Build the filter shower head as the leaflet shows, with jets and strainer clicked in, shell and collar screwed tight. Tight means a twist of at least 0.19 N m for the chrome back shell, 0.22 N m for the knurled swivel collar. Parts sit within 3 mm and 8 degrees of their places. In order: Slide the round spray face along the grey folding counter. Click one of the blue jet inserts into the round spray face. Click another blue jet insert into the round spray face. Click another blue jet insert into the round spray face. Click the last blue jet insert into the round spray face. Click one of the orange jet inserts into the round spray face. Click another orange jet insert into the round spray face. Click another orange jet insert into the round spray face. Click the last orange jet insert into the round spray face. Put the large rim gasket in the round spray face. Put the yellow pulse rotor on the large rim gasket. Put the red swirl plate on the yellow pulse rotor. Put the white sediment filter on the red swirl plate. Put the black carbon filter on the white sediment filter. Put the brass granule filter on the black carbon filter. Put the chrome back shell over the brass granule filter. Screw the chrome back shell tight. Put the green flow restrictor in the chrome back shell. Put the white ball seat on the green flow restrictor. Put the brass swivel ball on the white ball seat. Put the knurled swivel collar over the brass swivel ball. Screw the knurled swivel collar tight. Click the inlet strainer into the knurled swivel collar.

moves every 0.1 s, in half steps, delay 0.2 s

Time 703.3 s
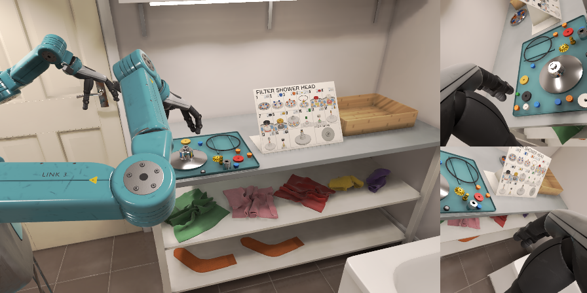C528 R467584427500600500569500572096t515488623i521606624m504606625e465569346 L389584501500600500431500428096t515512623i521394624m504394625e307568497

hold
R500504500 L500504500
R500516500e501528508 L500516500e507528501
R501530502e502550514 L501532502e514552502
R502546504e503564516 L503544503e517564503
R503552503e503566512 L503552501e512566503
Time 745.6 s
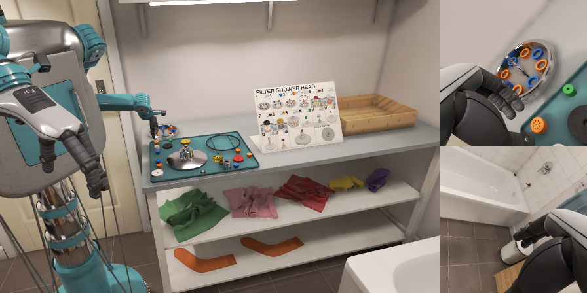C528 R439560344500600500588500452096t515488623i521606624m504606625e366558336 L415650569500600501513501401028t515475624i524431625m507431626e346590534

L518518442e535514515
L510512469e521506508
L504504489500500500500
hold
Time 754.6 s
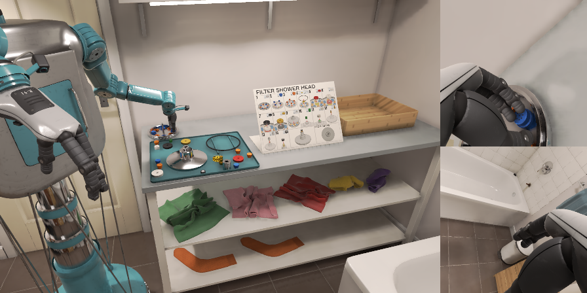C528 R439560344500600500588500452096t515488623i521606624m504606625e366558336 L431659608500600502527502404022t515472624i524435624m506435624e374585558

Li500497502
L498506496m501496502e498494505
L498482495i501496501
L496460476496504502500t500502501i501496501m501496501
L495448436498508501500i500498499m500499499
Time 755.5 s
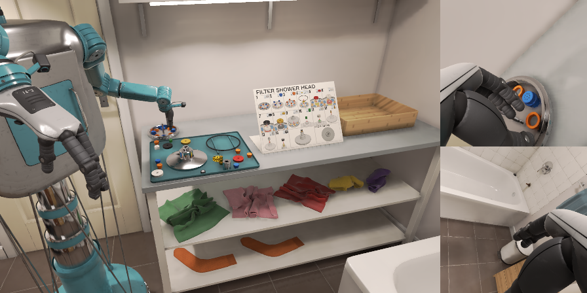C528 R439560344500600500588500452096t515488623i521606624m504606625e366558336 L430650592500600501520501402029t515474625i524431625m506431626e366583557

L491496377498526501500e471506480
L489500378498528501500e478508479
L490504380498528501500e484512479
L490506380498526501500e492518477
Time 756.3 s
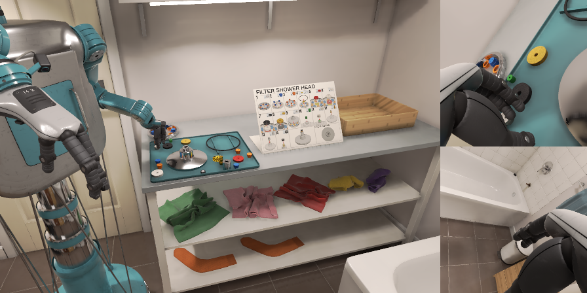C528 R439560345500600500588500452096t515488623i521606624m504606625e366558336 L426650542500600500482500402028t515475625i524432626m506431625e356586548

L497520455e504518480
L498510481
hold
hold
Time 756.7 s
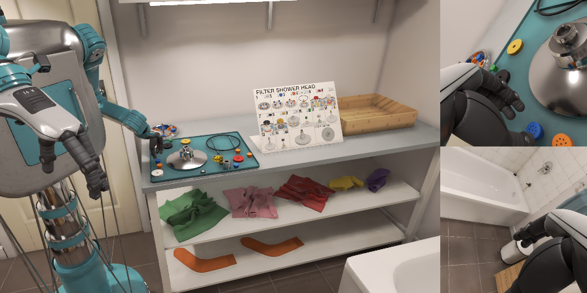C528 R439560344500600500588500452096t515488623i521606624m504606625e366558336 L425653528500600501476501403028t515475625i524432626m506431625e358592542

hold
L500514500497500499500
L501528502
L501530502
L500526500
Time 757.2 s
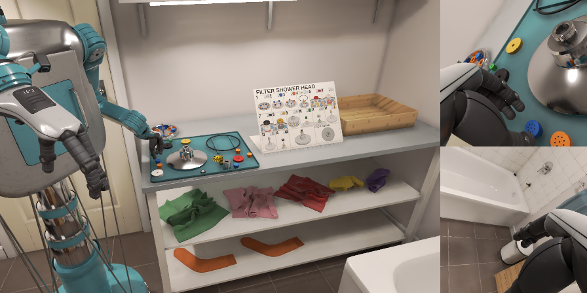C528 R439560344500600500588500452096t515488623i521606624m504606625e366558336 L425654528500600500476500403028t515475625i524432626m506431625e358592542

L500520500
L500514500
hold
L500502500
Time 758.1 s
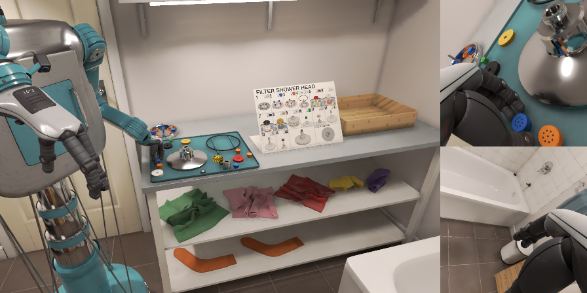C528 R439560344500600500588500452096t515488623i521606624m504606625e366558336 L425661528500600499476499403026t515474625i524433626m506432626e358593540

Lt500499500i500501500m500505500
Lt500494498i499504499m500502499
Lt501484495i498508497m500506497
Lt502478492i498510496m500508495
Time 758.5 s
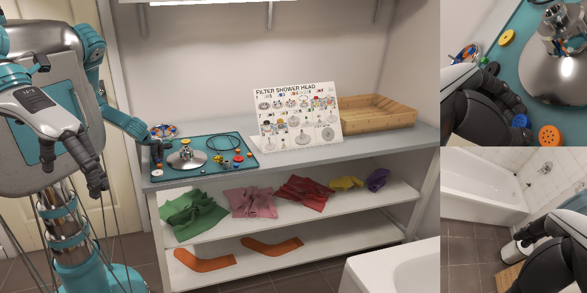C528 R439560344500600500588500452096t515488623i521606624m504606625e366558336 L425661528500600499476499403017t515470625i524438626m506438626e358593540

Lt502480493
Li499510497
Lm500509497
hold
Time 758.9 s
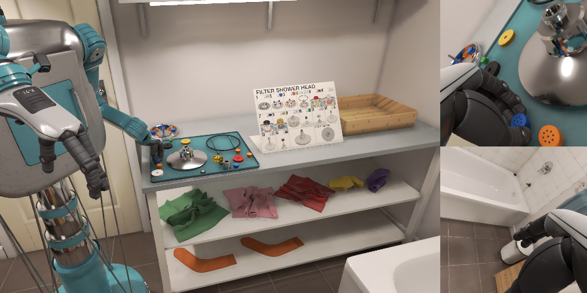C528 R439560344500600500588500452096t515488623i521606624m504606625e366558336 L425661528500600499476499403014t515468624i524439625m506438625e358593540

hold
L499476518500504500500
L497452541500510500500e488462547
L491442572500518500500e478428573
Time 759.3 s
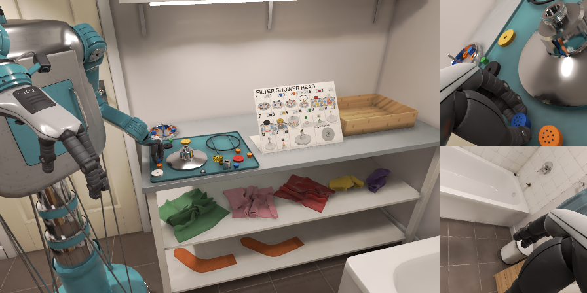C528 R439560345500600500588500452096t515488623i521606624m504606625e366558336 L425661528500600499476499403014t515467624i525439626m507437625e358593540

L487442598500526500500e471396586
L487446613500534500500e460376577
L489454617498538501500e428400521
L488460619500542500500t503480493i497511496m499511495e402450452
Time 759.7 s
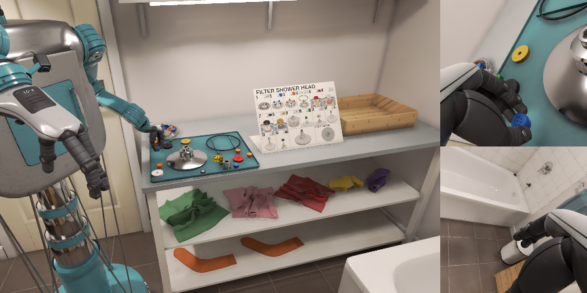C528 R439560345500600500588500452096t515488623i521606624m504606625e366558336 L423650542500600499464499407014t515467624i525439626m507437625e353579554

L484464626502544499500t504478492i497512496m499512495e410486426
L481470629502546499500t504475491i497514495m499513494e445496446
L484478630501546497500t504474490e477496478
L484488626501546497500e502496505
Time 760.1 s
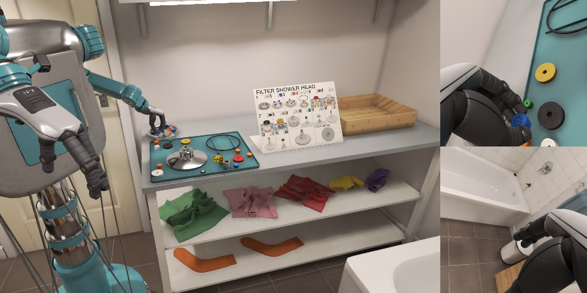C528 R439560344500600500588500452096t515488623i521606624m504606625e366558336 L420641567499600499438498422014t515467624i524439626m507438625e337565551

L486496620501542497500e524496529
L489506612502538499500e539494544
L489516608502536499500e552510542
L491530601502532499500e563548524
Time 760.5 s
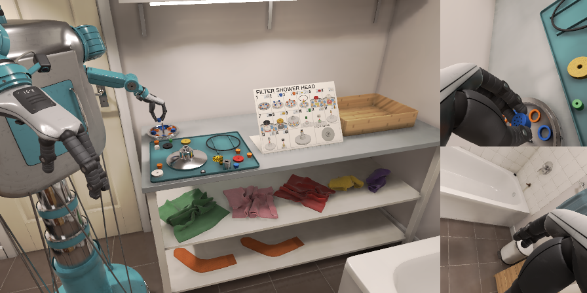C528 R439560345500600500588500452096t515488623i521606624m504606625e366558336 L417638594499600499416499446013t515467624i524439626m507438625e337564551

L490550586502528499500e581582510
L493568567500524500500e594576510
L496572539500518500500e586552512
L497564519501512502500
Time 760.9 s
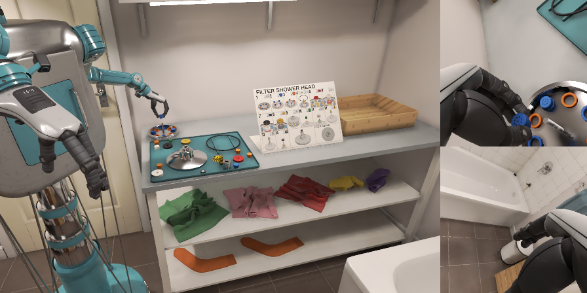C528 R439560345500600500588500452096t515488623i521606624m504606625e366558336 L415644616500600500406500466013t515467624i524439626m507438625e351572557

L498540505
L498514501501502502500
hold
hold
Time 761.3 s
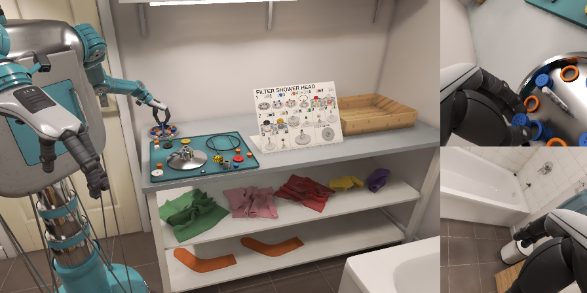C528 R439560345500600500588500452096t515488623i521606624m504606625e366558336 L415656622500600499403500475013t515467624i524439626m507438625e365580559

hold
L499510498
L497520499
L498520501
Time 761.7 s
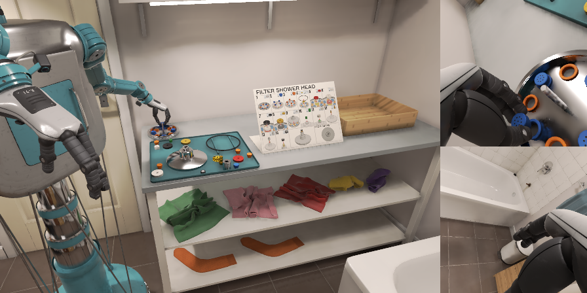C528 R439560345500600500588500452096t515488623i521606624m504606625e366558336 L414657622500600499403500476013t515467624i524439626m507438625e365580559

L500516500502500499500
L500512500
L500514500
L499518498
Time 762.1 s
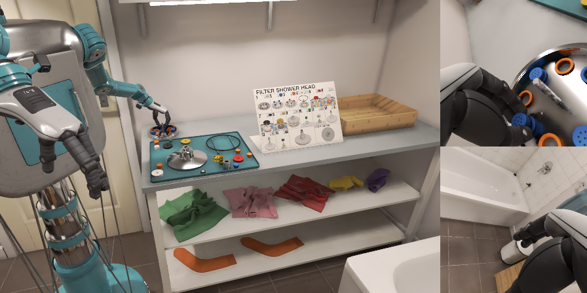C528 R439560345500600500588500452096t515488623i521606624m504606625e366558336 L414660622500600500403500476014t516467624i525439626m507438625e368581559

L499520498
L497520499
L497522499499500503500
hold
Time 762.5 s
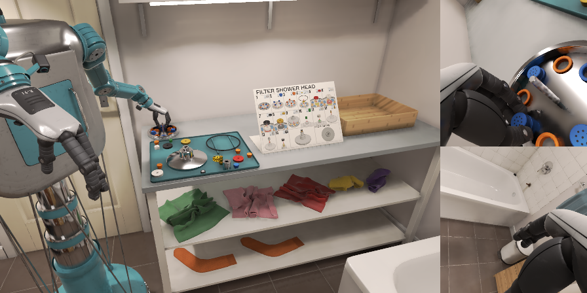C528 R439560344500600500588500452096t515488623i521606624m504606625e366558336 L414662621501600501403501476014t516468625i524439625m507439624e369582559

hold
L497508499
L498500501t501478493i498509497m499507498
L500500500t500493498i499503499m500503499
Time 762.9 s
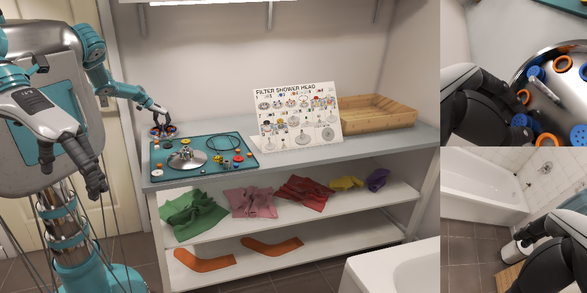C528 R439560344500600500588500452096t515488623i521606624m504606625e366558336 L414662621500600501403500476014t517469625i524440625m507440623e370582559

Lt500501500i500500499m500500499
Lt500501500i500499500m500499500
Lt500502500i500499500m500499500
Lt500502500i500498500m500498500
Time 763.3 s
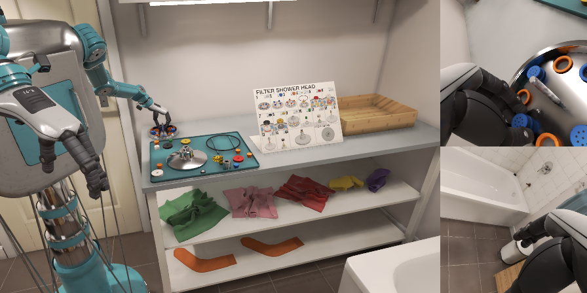C528 R439560344500600500588500452096t515488623i521606624m504606625e366558336 L414662622500600500403500476017t516471625i525439625m507439623e369582559

Lt500504500i500496500m501496500
Lm501496500
Lt500502500i500498500m500496500
Lm500499500
L500498500t501501500m500502500
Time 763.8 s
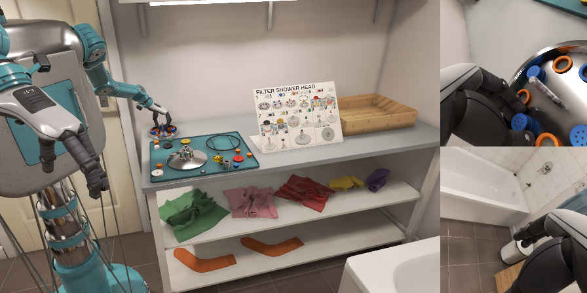C528 R439560345500600500588500452096t515488623i521606624m504606625e366558336 L414662621499600500403499476024t516474625i525434625m507435623e369582559

L500488500m500504500
L498478501
L490474498t499500500i500499500m500500501
L480478496m500498501
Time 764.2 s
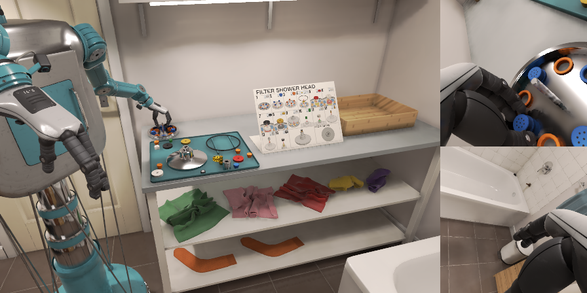C528 R439560345500600500588500452096t515488623i521606624m504606625e366558336 L414660621499600500403499476024t517474625i525434625m507437623e368582559

L480490496t499499499i499499500m500497501
L486502498
L492514497t499499500m499498501
L497520499
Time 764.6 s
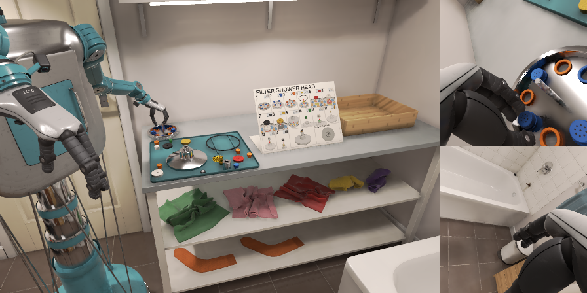C528 R439560344500600500588500452096t515488623i521606624m504606625e366558336 L411657621499600500403499476025t516474625i524434625m507435624e363580558

L499522498
L498522496
L496522495
Li501498501m501497501
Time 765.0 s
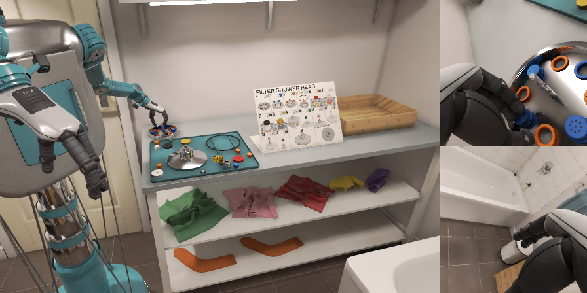C528 R439560344500600500588500452096t515488623i521606624m504606625e366558336 L411659621500600501403501475024t515473625i523435625m506435624e364581558

hold
Li501496502m501496502
Lm500496502
L494504496m500495502
L496476495i501495502
L514446483499498503500t500501500i501495501m500495501
